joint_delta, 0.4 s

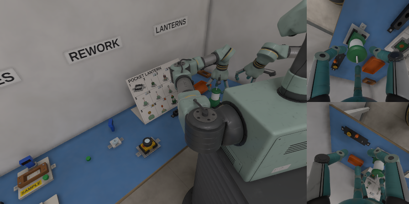R joints 88 59 -83 133 -149 109 106, 471 -273 188, 44 -5 -89, -31 93 -21, 55, tips 0 -36 147, 30 18 147, -31 17 147. L joints 86 -5 -85 76 -138 114 129, 504 -120 142, 10 -1 -99, 6 100 0, 64, tips 0 40 147, 35 -20 147, -35 -20 146. Torso joints 359. Base. Camera -207 374 717, 77 -10 -63, -21 -97 -10

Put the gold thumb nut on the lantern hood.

R479460471259633424231501i500500500m500500500 L501558547678445479616501t500500500i500500500m500500500 B500500500
